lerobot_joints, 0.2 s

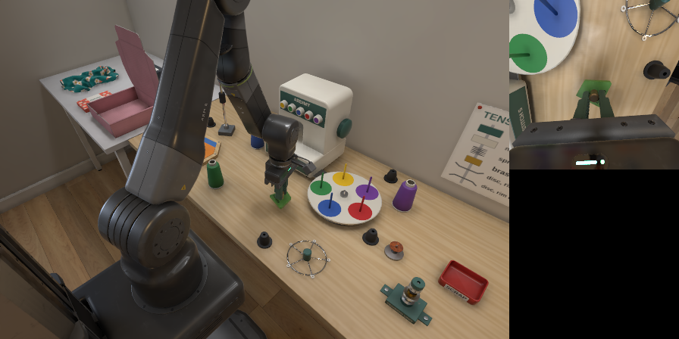R joints -14 46 108 1 26 -90, 454 33 64, 0 1 -100, -97 -24 0, 17. Torso joints 478. Base. Camera -7 -390 709, 49 57 -66, 73 -68 -5
{"j1.pos": -14.1, "j2.pos": 45.9, "j3.pos": 107.7, "j4.pos": 0.8, "j5.pos": 26.3, "j6.pos": -90.3, "grip.pos": 15, "t1.pos": 478.4, "forward.pos": 0.0, "left.pos": 0.0, "turn_left.pos": 0.0}

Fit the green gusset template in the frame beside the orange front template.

{"j1.pos": -16.9, "j2.pos": 40.3, "j3.pos": 107.4, "j4.pos": 0.7, "j5.pos": 32.3, "j6.pos": -73.3, "grip.pos": 0, "t1.pos": 478.3, "forward.pos": 0.0, "left.pos": 0.2, "turn_left.pos": 0.0}
